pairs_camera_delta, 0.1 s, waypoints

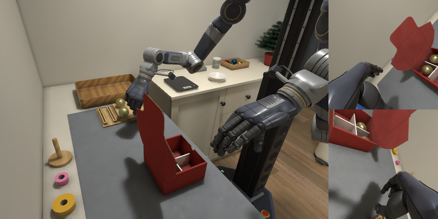R -117 3 861, -25 76 60, -31 53 -79, 15, tips 15 25 124, 15 66 126, 7 43 73, -10 40 65, -21 39 59. L 168 83 457, -25 89 39, 94 12 33, 96, tips 15 12 123, 21 -106 124, 4 -106 125, -13 -107 122, -28 -104 102. Base. Camera 545, 3 -86 -51

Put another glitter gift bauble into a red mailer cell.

R: position x=+0 y=-1 z=+0 rotation rx=-0.1 ry=-0.1 rz=+0.0 grip=-10 thumb thumb_x=+0 thumb_y=+7 thumb_z=+0 index index_x=+0 index_y=-7 index_z=+0 middle middle_x=+0 middle_y=+0 middle_z=+1 ring ring_x=+0 ring_y=+0 ring_z=+1 little little_x=+0 little_y=+0 little_z=+1 | L: position x=+0 y=-1 z=+0 rotation rx=+0.1 ry=-0.1 rz=+0.0 | base forward=+0 left=+0 turn_left=+0.0
